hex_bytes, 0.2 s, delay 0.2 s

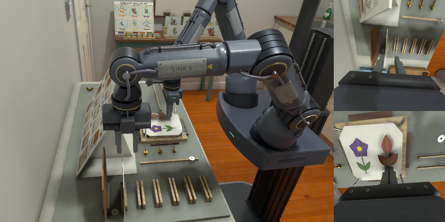R 49 593 923, 0 100 0, -18 0 98, 1. L -72 447 524, 0 100 0, 98 0 18, 30. Base. Camera 656, 4 53 85, 100 -7 0

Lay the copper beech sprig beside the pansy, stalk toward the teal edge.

80A7FF8127FD7F47FEDEE800800800800800800BAA800800800
